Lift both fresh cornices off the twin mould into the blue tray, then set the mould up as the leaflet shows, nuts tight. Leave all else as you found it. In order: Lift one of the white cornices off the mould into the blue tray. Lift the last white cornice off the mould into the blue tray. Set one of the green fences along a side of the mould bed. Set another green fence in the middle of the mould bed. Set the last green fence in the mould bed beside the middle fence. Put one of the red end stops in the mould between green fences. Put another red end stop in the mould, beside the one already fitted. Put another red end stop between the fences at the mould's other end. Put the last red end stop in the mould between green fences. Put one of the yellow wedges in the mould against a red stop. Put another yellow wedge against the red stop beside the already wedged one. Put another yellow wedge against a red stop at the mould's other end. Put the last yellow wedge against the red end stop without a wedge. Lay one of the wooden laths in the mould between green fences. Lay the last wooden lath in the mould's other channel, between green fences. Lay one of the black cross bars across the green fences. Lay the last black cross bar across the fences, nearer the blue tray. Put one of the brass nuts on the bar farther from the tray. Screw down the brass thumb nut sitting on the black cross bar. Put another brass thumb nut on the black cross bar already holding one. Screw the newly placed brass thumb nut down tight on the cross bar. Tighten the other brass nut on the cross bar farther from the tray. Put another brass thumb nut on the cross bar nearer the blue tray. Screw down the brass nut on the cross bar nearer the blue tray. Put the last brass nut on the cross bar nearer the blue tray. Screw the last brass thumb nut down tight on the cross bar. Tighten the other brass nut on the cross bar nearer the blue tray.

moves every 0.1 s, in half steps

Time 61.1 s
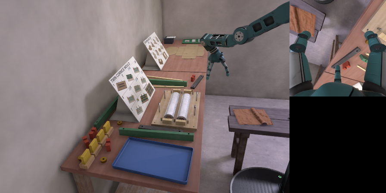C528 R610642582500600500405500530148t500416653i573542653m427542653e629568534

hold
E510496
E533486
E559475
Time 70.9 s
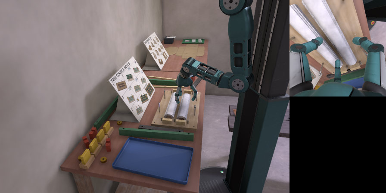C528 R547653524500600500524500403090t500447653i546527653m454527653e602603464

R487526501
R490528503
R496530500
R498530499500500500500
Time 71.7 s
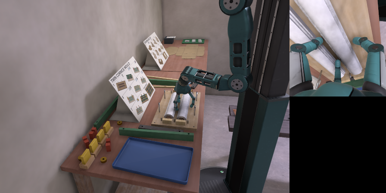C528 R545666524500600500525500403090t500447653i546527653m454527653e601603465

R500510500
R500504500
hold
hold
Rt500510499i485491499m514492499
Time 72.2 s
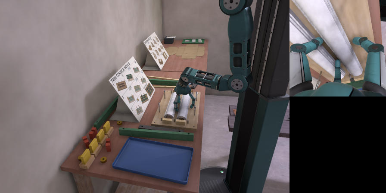C528 R545666524500600500525500403090t500447653i546527653m454527653e601603465

Rm515491499
Rt500509500
Rt500505500m507497499
Rt500506500m505499499
Rt500507500i493495499m504499500
Rt500507499i493494499m503500500
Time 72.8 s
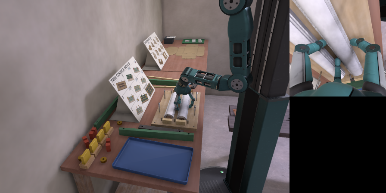C528 R545666524500600500525500403070t500458653i539523653m463521653e601603466

Rt500507499i493494499m503500500
Rt500506499i493494499m503501500
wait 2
R500498500
R500492500
R500478500
R500466500
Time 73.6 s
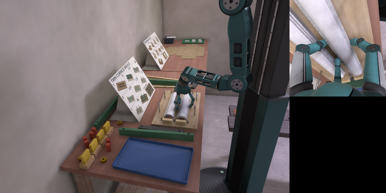C528 R545665524500600500525500403070t500459653i540523653m463521653e601603465

R499458497
R496454494500496500500
R484458481500490500500
R470466466500482500500
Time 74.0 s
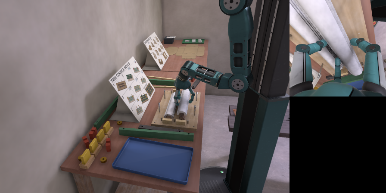C528 R544656522500600500528500404070t500460653i540523653m463521653e602603465

R456474448500474500500
R447476433500468500500
R441476422498464499500
R439476417498462499500
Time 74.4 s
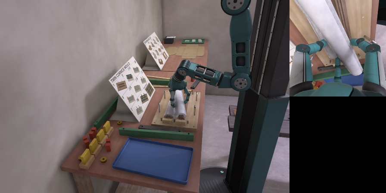C528 R534651509500600501547500412070t500460653i540523653m463521653e603603470

R438478413498460499500
R439478411499460502500
R440484407499460502500
R443490406498462499500
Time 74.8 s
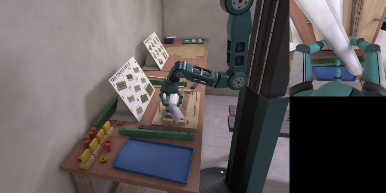C528 R522647491500600501570501429070t500460653i540523653m463521653e598604475

R446500403498462499500
R447506401497462501500
R450514400497462501500
R452518401498464499500
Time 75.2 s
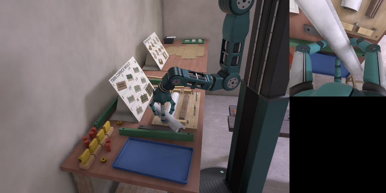C528 R511649471500600500587500450070t500460653i540523653m463521653e589605475

R456520400500464500500
R459520399499464502500
R462520396497464501500
R465520395498464499500
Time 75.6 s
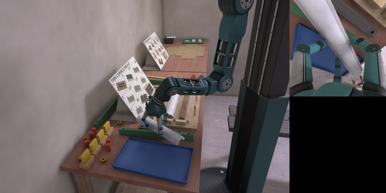C528 R502653450500600501597500474070t500460653i540523653m463521653e579604471

R467518394498464499500
R471518396499464502500
R474520394497464501500
R479520397498464499500
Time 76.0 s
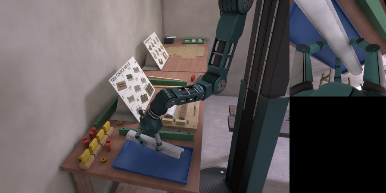C528 R496657431500600501600500497070t500460653i540523653m463521653e569601463

R483520409500470500500
R487520426499476502500
R493516454497484501500
R497510480
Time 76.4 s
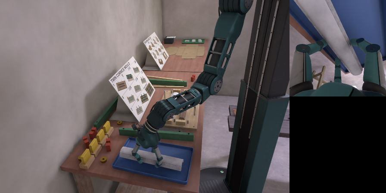C528 R493662412500600500598500518070t500460653i540523653m463521653e563598455

hold
hold
hold
hold
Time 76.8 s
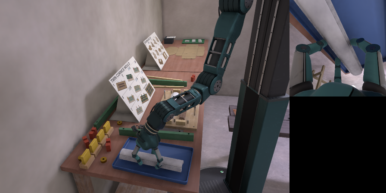C528 R493663412500600500598500519070t500460653i540523653m463521653e562598455

hold
hold
R500500500
R500502500497498501500
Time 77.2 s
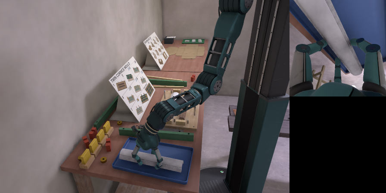C528 R493663411500600500598500519070t500460653i540523653m463521653e562598455

R501504498
R503508499
R503512499
R500516500
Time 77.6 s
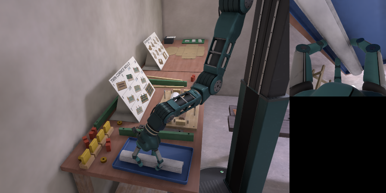C528 R493665411500600498598501520070t500460653i540523653m463521653e563598455

R500520500
R500518500
R500514500
R500506500
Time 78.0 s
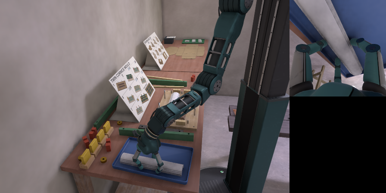C528 R493669411500600498598501519070t500460653i540523653m463521653e562598455

hold
R501500503
hold
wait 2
Rt500479499i506503500m487507500
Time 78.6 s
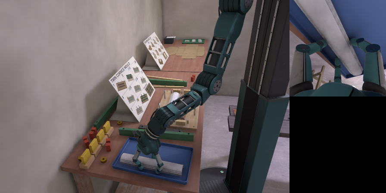C528 R493670411500600498598501519070t500460653i540523653m463521653e562598455

Rt500476499i509505500m484509500
Rt500474499i512507500m483510500
R500502500t500492499i505503499m494504499
Rt500505500i498499499m502499499
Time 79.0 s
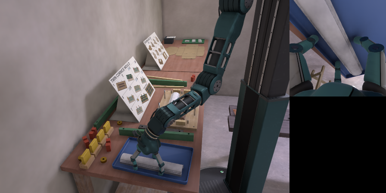C528 R493670411500600499598501519106t500434652i549529653m447531653e562598455

Rt500511500i494496499m506497499
Ri494496500m505497500
Rt500505500i497498500
hold
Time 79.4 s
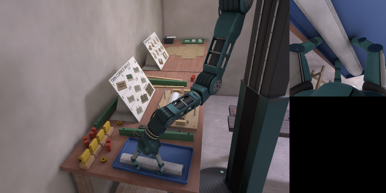C528 R493670411500600499598501519090t500445652i543525652m453527653e562598454

hold
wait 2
R500496500t500501500i503502500
R500490500
R500478500
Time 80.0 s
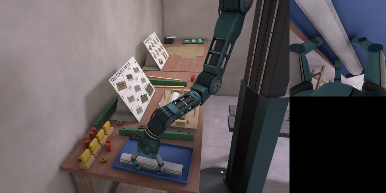C528 R493669411500600498598501519090t500446652i545526652m453527653e562598455

R502468501
R500458500
R501456503
R504458512500504500500
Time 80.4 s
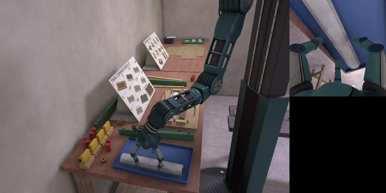C528 R493662411499600498598501519090t500447652i546527652m453527653e563598456

R507466525500510500500
R515476549500518500500
R520484573500526500500
R527490593501532498500
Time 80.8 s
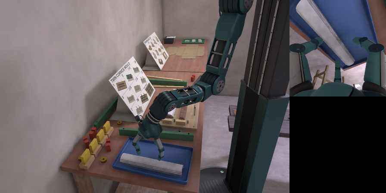C528 R496656421499600498600501508090t500447652i546527652m453527653e568601461

R530490603501536498500
R531490605501538498500
R531490605501540498500
R531490605501540498500
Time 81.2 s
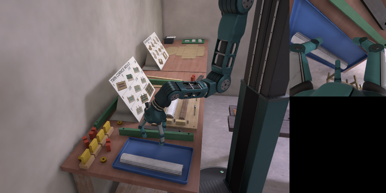C528 R502653442499600498598500481090t500447652i546527652m453527653e578604470

R531490605503538499500
R530488607503538499500
R530488607503538499500
R530490607503538499500
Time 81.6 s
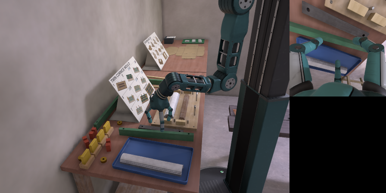C528 R509651464499600498589500455090t500447652i546527652m453527653e587605475

R531490605503538499500
R531490605503540499500
R531490605503540499500
R531490605503538499500
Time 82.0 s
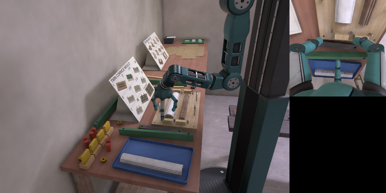C528 R514649483500600499575499434090t500447652i546527652m453527653e593605475

R528492606502538501500
R530500607503538499500
R530508607503538499500
R528518606503538499500
